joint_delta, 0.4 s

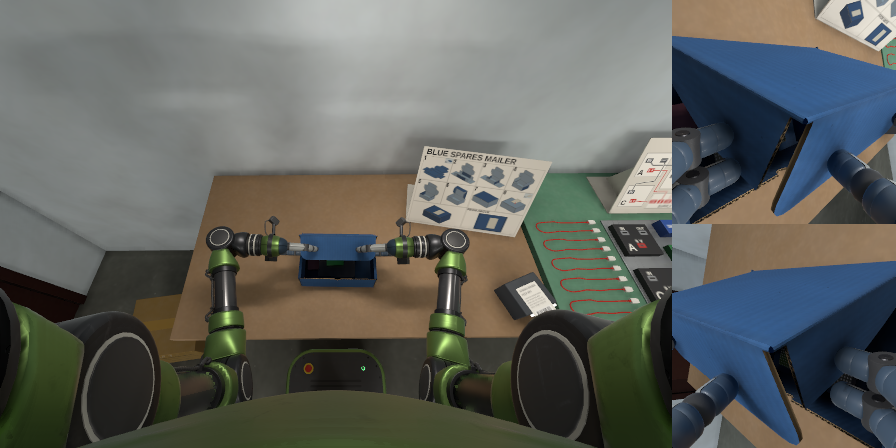R joints 15 -6 95 86 -105 67, 445 -99 1009, 23 73 -64, 27 -68 -68, 57, tips 0 -37 145, 12 39 147, -12 36 146. L joints 14 -5 94 87 -105 67, 448 90 1009, 21 -74 -64, -29 -67 68, 54, tips 0 35 145, 12 -39 147, -12 -33 146. Torso joints 782. Base. Head 0 60. Camera 99 0 1771, 50 0 -87, 0 -100 0

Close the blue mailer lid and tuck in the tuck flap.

R499498488475473447503t500498500m500503500 L499497489474473444499t500500500i500500500m500500500 B500500500
